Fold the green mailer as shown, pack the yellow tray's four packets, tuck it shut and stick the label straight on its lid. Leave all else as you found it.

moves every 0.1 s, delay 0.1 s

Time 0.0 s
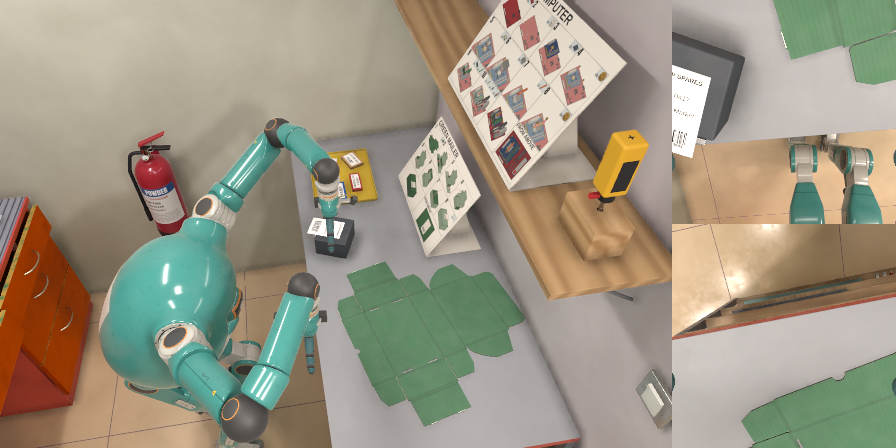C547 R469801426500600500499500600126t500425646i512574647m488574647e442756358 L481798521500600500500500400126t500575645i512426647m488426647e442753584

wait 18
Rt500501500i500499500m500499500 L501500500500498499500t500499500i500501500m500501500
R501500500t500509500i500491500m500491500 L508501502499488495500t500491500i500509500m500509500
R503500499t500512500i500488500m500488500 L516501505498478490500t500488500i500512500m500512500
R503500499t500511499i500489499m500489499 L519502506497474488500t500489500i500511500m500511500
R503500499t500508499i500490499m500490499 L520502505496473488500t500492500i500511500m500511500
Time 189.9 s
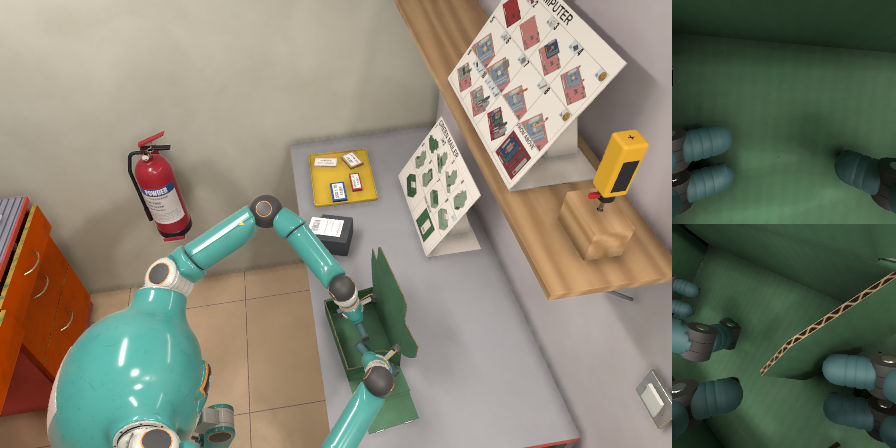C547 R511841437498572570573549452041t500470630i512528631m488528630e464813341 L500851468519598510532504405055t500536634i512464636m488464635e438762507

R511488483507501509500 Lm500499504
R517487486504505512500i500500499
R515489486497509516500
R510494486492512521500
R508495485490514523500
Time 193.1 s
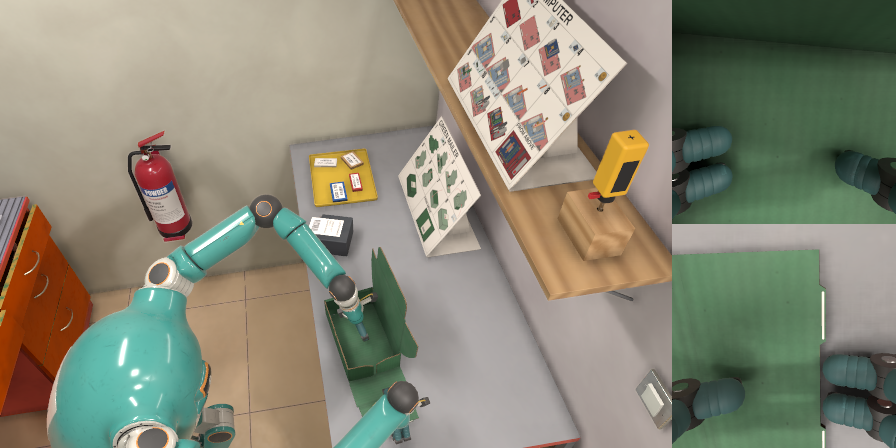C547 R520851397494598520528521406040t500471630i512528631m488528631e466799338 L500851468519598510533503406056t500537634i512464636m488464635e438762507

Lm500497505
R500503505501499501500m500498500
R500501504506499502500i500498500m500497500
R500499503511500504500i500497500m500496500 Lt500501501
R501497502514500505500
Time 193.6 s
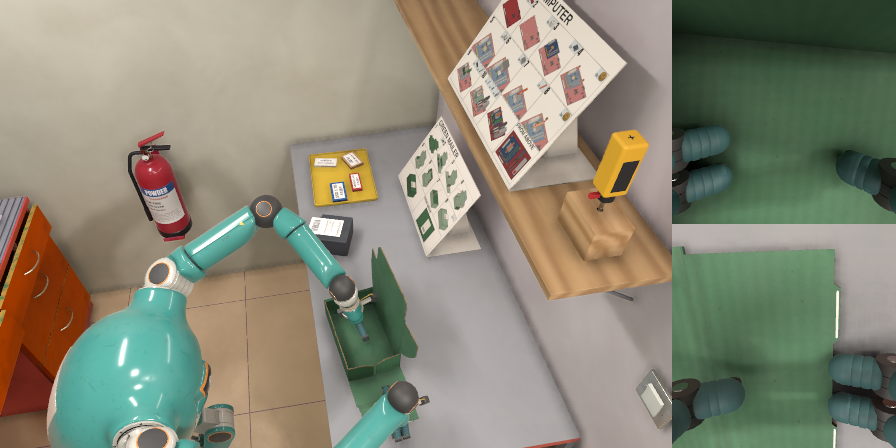C547 R520850398493596525527526408043t500471630i512531631m488531631e466799338 L500851468519598510533503406057t500537634i512463637m488464635e438762507

R501496502514499505500i500496499m500495499 Lt500500501
R500495502513500504500i500495499m500494499 Li500500499
R500493503512500504500i500494499 Li500501499
R500491504511500504500i500494498m500493498
R500488505510499503500i500494498m500493498
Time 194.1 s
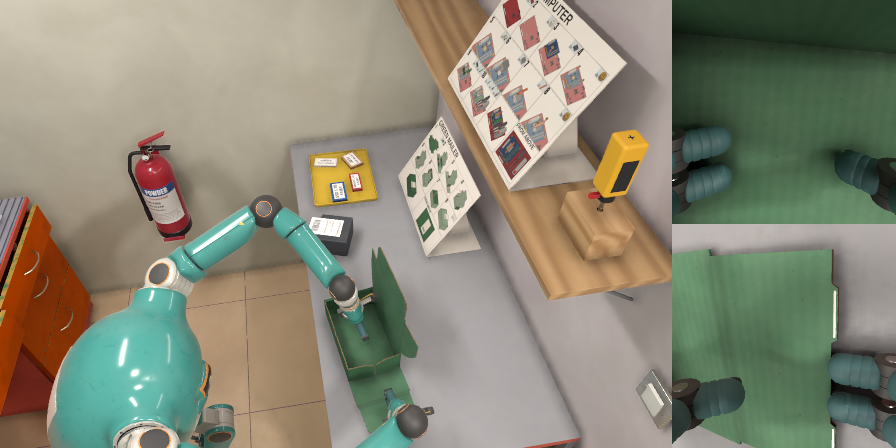C547 R520847397486587546525548416043t500471630i512530631m488531632e465803333 L500851468519598510533503406056t500537634i512464636m488463636e438762507

R499485508509499503500i500494498m500492498
R498483512508500503500i500494499 Lt500501501
R496482516507500502500
R495483519506499502500
R494486522505499502500
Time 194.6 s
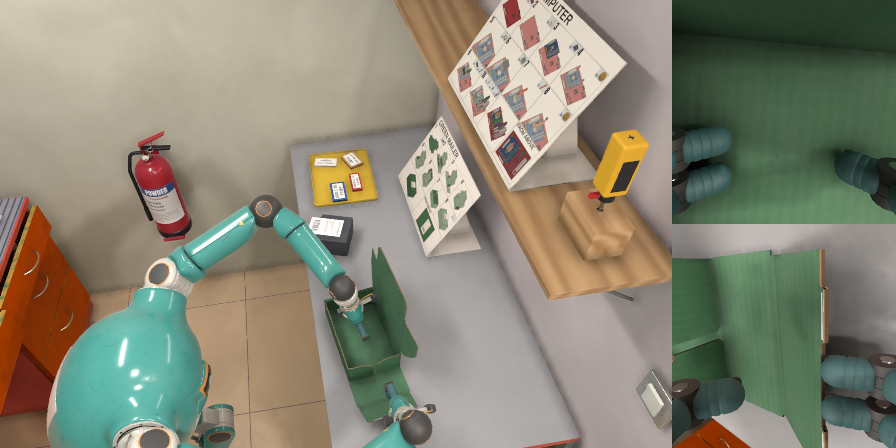C547 R519837400483580558523560424038t500471630i512526629m488526629e464802332 L500851468519598510533503406056t500536634i512464636m488463636e438762507

R495490521505500502500 Lm500498505
R500502506i500501502m500500502 L499514503
R505514488i500503503m500502503
R507521482497500499500i500505503m500504503
R506522485493499498500i500506503m500504503
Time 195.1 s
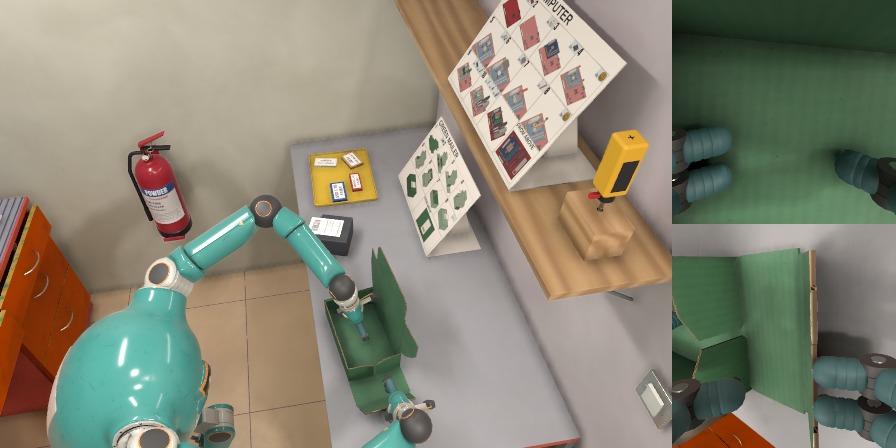C547 R519834402482577562522564427035t500471630i512522629m488523629e464802332 L500851468519598510533503406056t500537634i512464636m488464636e438762507

R505518488492499498500i500505502m500504502
R504513491491500498500m500503501 Li500499501
R502515497491500497500i500501500m500502500
R498518505492500497500i500500499m500501499
R498513505m500500499
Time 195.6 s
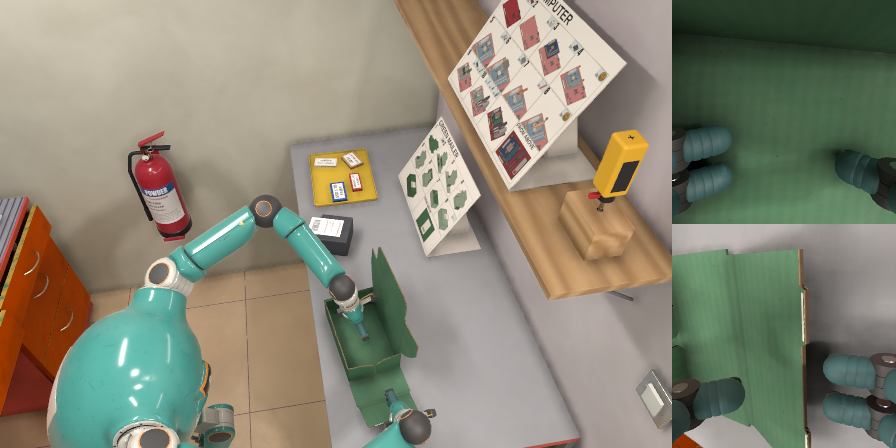C547 R520845396486586548525550417040t500471630i512528631m488528631e464802332 L500851468519598510533503406056t500537634i512464636m488464636e438762507

R501505502498500500500
R502501500499500500500 Li500500499
R501501501
Lt500501500
R501501502 Lm500497504
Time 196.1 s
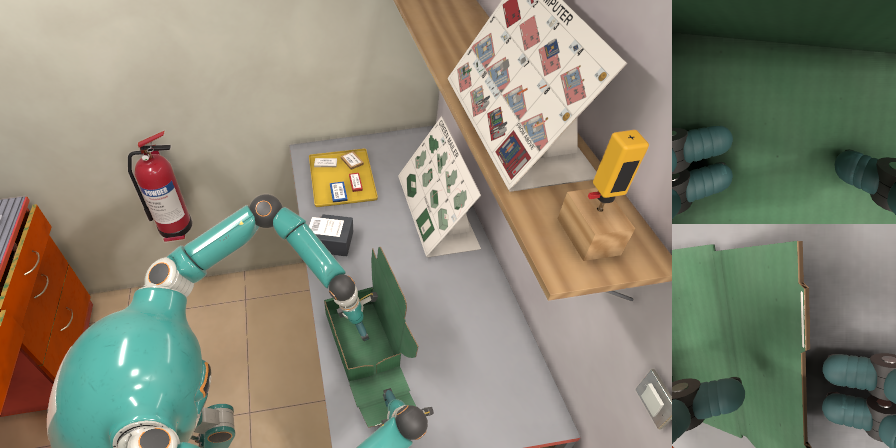C547 R520847397487588545526547416040t500471630i512528631m488528631e464803332 L500851468519598510533503406056t500537634i512464636m488464636e438762507

R498502512
R494500521501500500500
R490487520504500502500 Lt500501501
R488472515508500503500
R490463516508500503500
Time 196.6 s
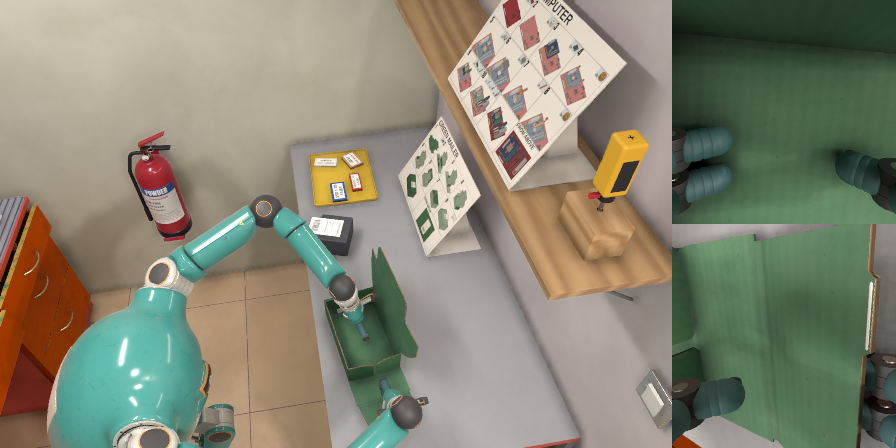C547 R516843404485586549525551418040t500471630i512528631m488528631e465803333 L500851468519598510533503406056t500537634i512464636m488464635e438762507

R493461520506500502500
R493462527504500501500
R492466532503500501500i500499500
R490474538503500502500m500499500
R488482542503500502500
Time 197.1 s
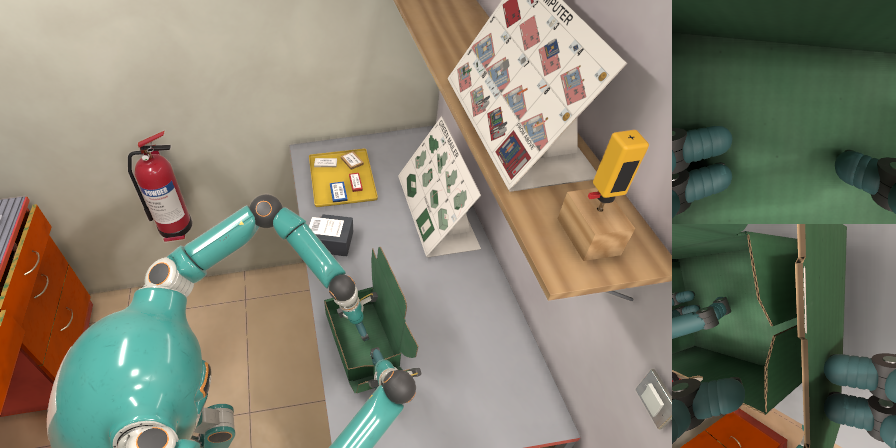C547 R511822418483580557523560423041t500471630i512529631m488529631e466797337 L500851468519598510533503406056t500537634i512464636m488463635e438762507

R487491545503500501500
R489498541503500501500 Lm500498505
R496500518m500499500
R505501490500500500500
R512504469498500499500 Li500499501
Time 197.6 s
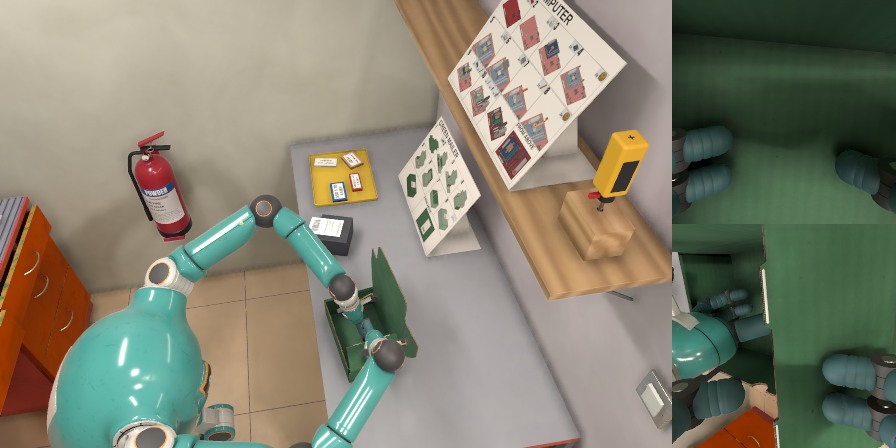C547 R506818435482578560522563426040t500471630i512528631m488528631e468795348 L500851468519598510533503406056t500537634i512464636m488464635e438762507

R515508460496500499500 Lt500500501
R515514458
R514517461498500500500
R509512476
R504504493 Li500500499
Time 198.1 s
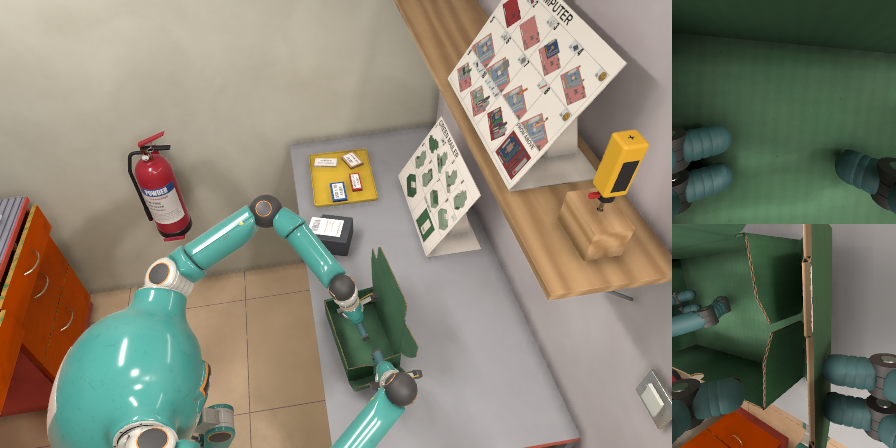C547 R512823413483580557523559423040t500471630i512528631m488528631e466796336 L500851468519598510533503406056t500537634i512463637m488464636e438762507

Rm500501500
hold
R504501498
R514499483
R524497466501500500500
